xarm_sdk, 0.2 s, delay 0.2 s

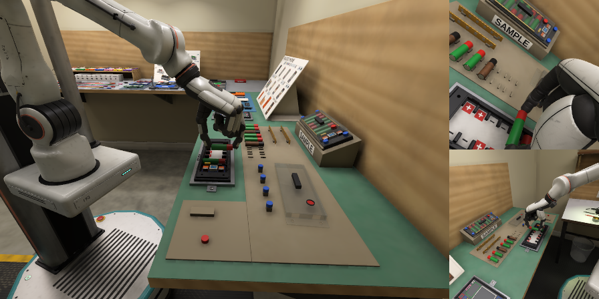R 546 157 886, 1 1 -100, 94 34 2, 37, tips 21 25 177, 21 105 178, 9 63 90, -14 59 81, -31 59 73. Base. Camera 749 -343 1143, -32 83 -46, 93 37 1
arm.set_servo_cartesian([545.8, 156.7, 885.7, 179.1, -0.3, 109.9])
arm.set_gripper_position(233)
arm.move_thumb(21.3, 25.4, 176.6)
arm.move_index(20.9, 105.3, 177.9)
arm.move_middle(8.9, 62.7, 90.2)
arm.move_ring(-14.4, 58.5, 80.7)
arm.move_little(-31.0, 59.0, 73.0)
base.move(0.0, 0.0, 0.0)

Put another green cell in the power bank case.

arm.set_servo_cartesian([531.1, 138.0, 876.3, 180.0, -0.1, 110.0])
arm.set_gripper_position(143)
arm.move_thumb(22.4, 41.8, 174.0)
arm.move_index(22.9, 90.7, 175.3)
arm.move_middle(8.9, 64.5, 88.7)
arm.move_ring(-14.3, 61.1, 79.6)
arm.move_little(-30.4, 59.0, 72.6)
base.move(0.0, 0.2, 0.0)
